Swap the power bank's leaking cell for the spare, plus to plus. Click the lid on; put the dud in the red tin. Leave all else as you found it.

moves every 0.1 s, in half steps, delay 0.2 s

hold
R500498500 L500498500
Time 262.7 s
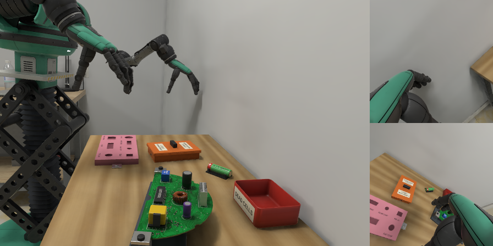C513 R453515400501600500600499506096t515488623i521606624m504606625r487607622l472604602e366413405 L500530524500600500400500494096t515512623i521394624m504394625r487393622l472396602e420505583

hold
Re493506505 Le504510501
Re488512508 L500498500e509516501
Re485518512 Le511522500
R500496500e483518512 Le513522502
R500496500e482522515 Le515526501
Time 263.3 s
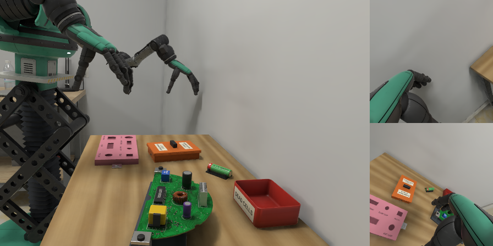C513 R453515400501600500600499506096t515488623i521606624m504606625r487607622l472604602e365414406 L500530524500600500400500494096t515512623i521394624m504394625r487393622l472396602e420506583

Re481528517 L498496501e517530500
Re481532517 Le521532499
Re479534520 Le523534498
Re480538522 Le525534498
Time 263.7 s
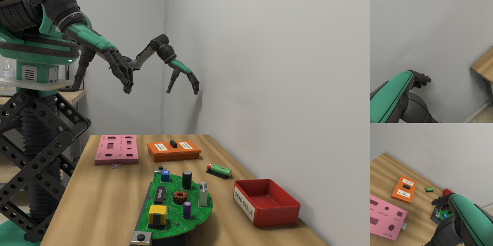C513 R453514400501600499600499506096t515488623i521606624m504606625r487607622l472604602e362418409 L500529524500600500400500494096t515512623i521394624m504394625r487393622l472396602e423511583

Re480540522 Le526536495
Re479542520 Le526536495
R501498502e477552512 Le526534495
Re472564504 L500498500e528534495
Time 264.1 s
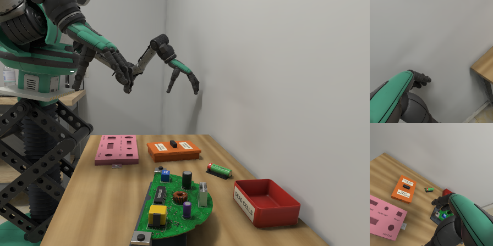C513 R453514400501600499600499506096t515488623i521606624m504606625r487607622l472604602e358425413 L500529524500600500400500494096t515512623i521394624m504394625r487393622l472396602e428518583

Re470572500 Le528534495
R502500499e474574498 Le529534492
Re478572499 Le529532492
Re483564500 L500500500e527528493
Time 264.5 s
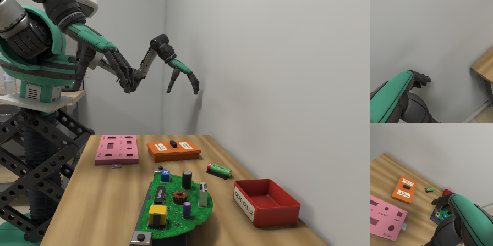C513 R453514400501600500600499506096t515488623i521606624m504606625r487607622l472604602e353437415 L500529524500600500400500494096t515512623i521394624m504394625r487393622l472396602e433525582

Re487556500 L500500500e523524494
R499500498e492546501 L500500500e519520493
Re496538499 Le515518495
R500502500 L500502500
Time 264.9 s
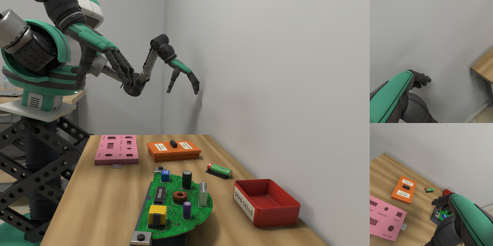C513 R453514400501600499600499506096t515488623i521606624m504606625r487607622l472604602e349450415 L500529524500600500400500494096t515512623i521394624m504394625r487393622l472396602e438531581

Re499520498 Le508508497
hold
hold
hold
